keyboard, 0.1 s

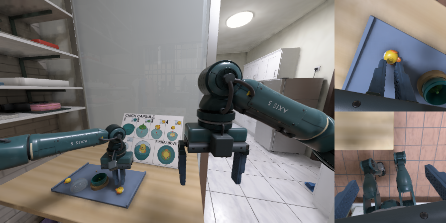R 95 191 217, 0 100 0, 100 0 2, 110. L -196 370 398, 0 100 1, -100 0 -4, 15. Base. Camera 1249, 0 19 98, 100 0 0

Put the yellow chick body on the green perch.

-
